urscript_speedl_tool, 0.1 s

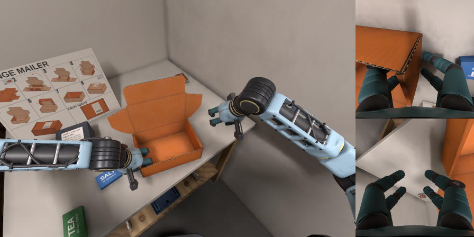R 160 430 381, -11 88 46, -99 -6 -13, 35, tips 18 -26 131, 19 26 131, -19 25 131, -19 -26 131. L -139 533 259, 15 92 37, -91 28 -31, 25, tips 18 22 130, 19 -19 130, -19 -21 130, -19 21 130. Base. Head -6 48. Camera 566, 0 75 67, 100 0 0

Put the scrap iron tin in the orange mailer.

speedl(in_tool([0.000, 0.000, 0.000, 0.00, 0.00, 0.00]), a=5) # right
rq_move(175) # right
set_thumb([0.000, 0.000, 0.000]) # right
set_index([0.000, 0.000, 0.000]) # right
set_middle([0.000, 0.000, 0.000]) # right
set_ring([0.000, 0.000, 0.000]) # right
speedl(in_tool([-0.026, -0.018, -0.077, 0.00, 0.00, 0.00]), a=5) # left
rq_move(186) # left
set_thumb([0.000, 0.000, 0.000]) # left
set_index([0.000, -0.011, 0.001]) # left
set_middle([0.000, 0.000, 0.000]) # left
set_ring([0.000, 0.011, 0.004]) # left
set_base([0.000, 0.000, 0.00])
set_head([0.00, 0.00])
